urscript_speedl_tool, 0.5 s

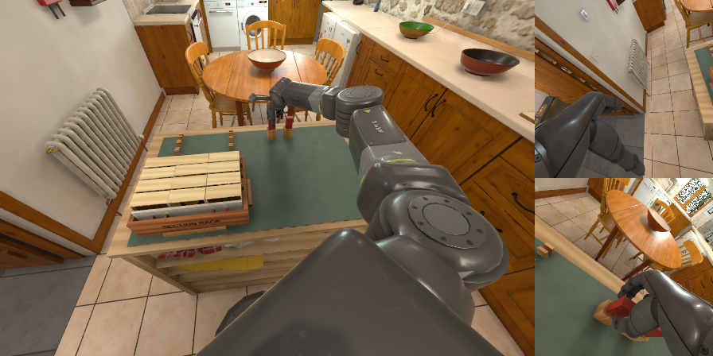R 22 510 748, 0 100 0, -14 0 99, 29, tips 15 25 125, 24 69 125, 6 69 126, -10 40 66, -22 39 60. L -624 74 29, 1 100 0, 61 0 -79, 96, tips 15 12 123, 21 -106 124, 4 -106 125, -13 -107 122, -28 -104 102. Base. Head -38 50. Camera 604, 0 77 64, 100 0 0

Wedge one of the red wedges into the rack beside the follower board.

speedl(in_tool([-0.002, 0.001, 0.000, 0.00, 0.00, 0.00]), a=5) # right
rq_move(205) # right
set_thumb([0.000, 0.011, 0.001]) # right
set_index([0.000, -0.007, -0.001]) # right
set_middle([0.000, -0.011, 0.001]) # right
set_ring([0.000, 0.000, 0.000]) # right
set_little([0.000, 0.000, 0.000]) # right
speedl(in_tool([0.000, 0.000, 0.000, 0.00, 0.00, 0.00]), a=5) # left
rq_move(0) # left
set_thumb([0.000, 0.000, 0.000]) # left
set_index([0.000, 0.000, 0.000]) # left
set_middle([0.000, 0.000, 0.000]) # left
set_ring([0.000, 0.000, 0.000]) # left
set_little([0.000, 0.000, 0.000]) # left
set_base([0.000, 0.000, 0.000])
set_head([0.00, 0.00])
